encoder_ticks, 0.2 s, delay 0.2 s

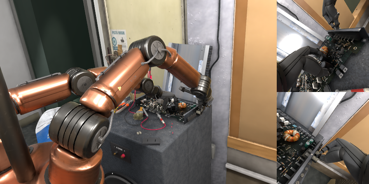R joints 5 60 -41 75 -87 -25 108, 635 -400 35, 16 24 -96, 91 -42 5, 0, tips 13 33 104, 14 46 105, 6 38 53, -8 36 47. L joints -35 92 -16 36 6 15 -8, 638 -257 27, 16 -12 -98, -79 58 -19, 40, tips 13 -12 105, 20 -64 105, 6 -66 105, -8 -36 47. Torso joints 8. Camera -396 -509 579, 85 34 -39, 33 -94 -10
2107,2725,1586,2899,1063,1765,3281,0,13,33,104,14,46,105,6,38,53,-8,36,47,1654,3094,1868,2461,2114,2220,1957,40,13,-12,105,20,-64,105,6,-66,105,-8,-36,47,8

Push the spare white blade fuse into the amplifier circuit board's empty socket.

2111,2731,1589,2895,1066,1766,3278,0,14,42,101,14,38,103,6,38,53,-8,35,48,1656,3104,1866,2456,2115,2216,1959,25,17,-38,99,18,-50,102,5,-52,101,-8,-37,47,8
